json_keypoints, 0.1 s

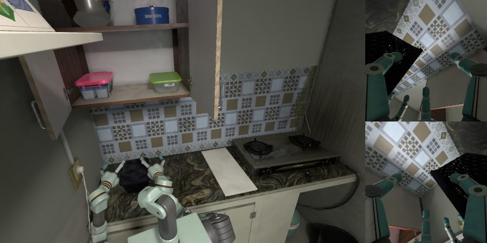R 555 -44 1163, 100 6 -7, -8 96 -26, 110, tips 0 -63 146, 55 31 146, -54 32 146. L 587 148 1163, 91 -40 -7, 40 88 26, 109, tips 0 63 147, 55 -31 147, -54 -31 146. Base. Camera -378 80 1864, 85 -31 -43, -36 -93 -4
{"right": {"points": [435.2, -51.3, 1171.7, 559.6, -106.7, 1180.1, 549.7, 18.5, 1146.3], "thumb": [0.0, -63.3, 146.3], "index": [54.9, 30.8, 146.5], "middle": [-54.4, 31.6, 146.5]}, "left": {"points": [476.9, 195.5, 1172.1, 612.6, 204.6, 1179.9, 560.7, 91.1, 1146.3], "thumb": [0.0, 62.8, 146.5], "index": [54.6, -30.7, 146.6], "middle": [-54.1, -31.3, 146.5]}, "base": [0.0, 0.0, 0.000]}

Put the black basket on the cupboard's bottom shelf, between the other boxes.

{"right": {"points": [435.0, -49.0, 1206.0, 560.1, -104.9, 1214.2, 548.9, 23.7, 1182.0], "thumb": [0.0, -63.4, 146.2], "index": [51.2, 43.3, 145.5], "middle": [-54.7, 31.9, 146.4]}, "left": {"points": [476.9, 192.9, 1206.1, 613.4, 202.3, 1213.6, 559.0, 85.9, 1181.8], "thumb": [0.0, 63.3, 145.9], "index": [50.5, -43.7, 145.5], "middle": [-54.5, -31.2, 146.2]}}
